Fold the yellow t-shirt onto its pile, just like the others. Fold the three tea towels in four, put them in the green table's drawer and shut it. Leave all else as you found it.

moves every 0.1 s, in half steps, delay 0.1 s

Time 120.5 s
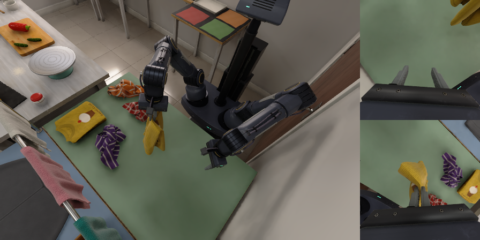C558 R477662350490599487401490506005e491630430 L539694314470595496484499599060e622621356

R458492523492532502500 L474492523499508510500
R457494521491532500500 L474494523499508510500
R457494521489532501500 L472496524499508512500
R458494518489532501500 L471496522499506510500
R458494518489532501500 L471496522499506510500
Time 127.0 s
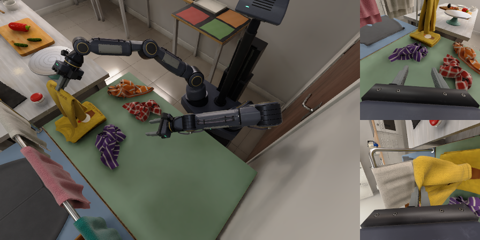C558 R368662383448561441540579546005e466649450 L471693354416553514516500599060e592631341

hold
hold
hold
hold
hold
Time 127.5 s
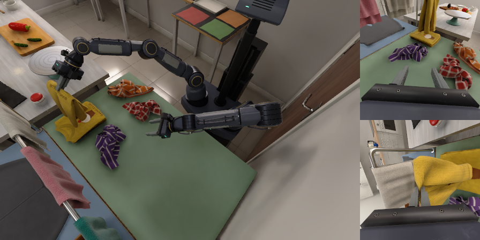C558 R368662383448561441540579546005e466649450 L471693354416553514516500599060e592631341

hold
hold
hold
hold
hold
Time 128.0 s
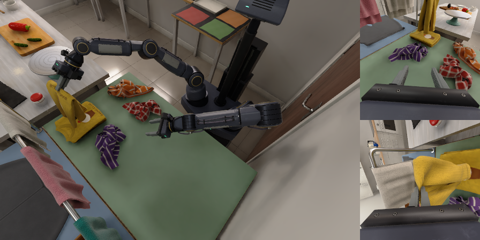C558 R368662383448561441540579546005e466649450 L471693354416553514516500599060e592631341

hold
hold
hold
hold
hold
hold
